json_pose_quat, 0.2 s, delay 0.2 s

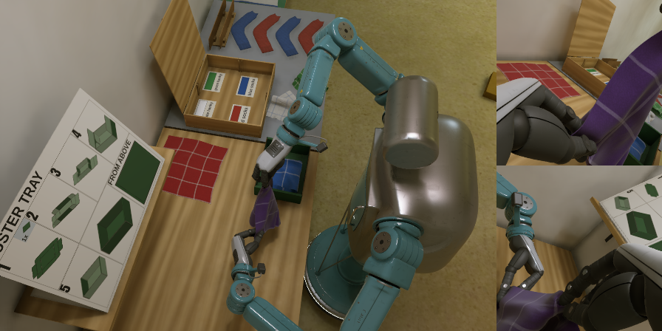R 442 112 338, 11 16 -98, 59 79 19, 0, tips 17 45 123, 28 53 125, 4 47 123. L 432 210 178, -46 -79 -40, -87 49 4, 0, tips 17 -44 125, 22 -53 126, 5 -42 123. Base. Camera 358 618 1256, 13 -50 -85, -97 -25 0
{"right": {"position": [0.442, 0.112, 0.338], "rotation": [0.026, 0.315, 0.945, 0.091], "gripper": 0.000, "thumb": [0.017, 0.045, 0.123], "index": [0.028, 0.053, 0.125], "middle": [0.004, 0.047, 0.123]}, "left": {"position": [0.432, 0.210, 0.178], "rotation": [0.480, 0.432, -0.718, 0.260], "gripper": 0.000, "thumb": [0.017, -0.044, 0.125], "index": [0.022, -0.053, 0.126], "middle": [0.005, -0.042, 0.123]}, "base": [0.000, 0.000, 0.000]}

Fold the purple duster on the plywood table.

{"right": {"position": [0.465, 0.106, 0.339], "rotation": [0.032, 0.397, 0.913, 0.083], "thumb": [0.019, 0.067, 0.111], "index": [0.019, 0.037, 0.117], "middle": [0.005, 0.042, 0.120]}, "left": {"position": [0.456, 0.229, 0.200], "rotation": [0.397, 0.496, -0.738, 0.228], "thumb": [0.018, -0.074, 0.110], "index": [0.018, -0.030, 0.116], "middle": [0.005, -0.036, 0.119]}}
